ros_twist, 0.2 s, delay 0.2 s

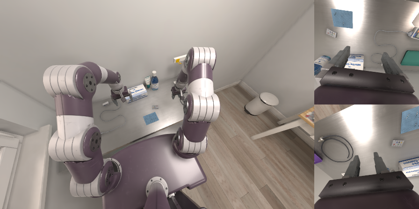R 430 -336 177, 12 -2 -99, 4 100 -2, 42. L 463 57 253, 0 0 -100, 0 100 0, 94. Camera 8 -25 861, 50 -18 -85, -33 -94 0

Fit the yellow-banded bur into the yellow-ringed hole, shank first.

right_twist: {linear: {x: 0.067, y: 0.154, z: -0.110}, angular: {x: -0.11, y: -0.57, z: -0.23}}
right_gripper: {position: 0.025}
left_twist: {linear: {x: 0.000, y: 0.000, z: 0.000}, angular: {x: 0.00, y: 0.00, z: 0.00}}
left_gripper: {position: 0.094}
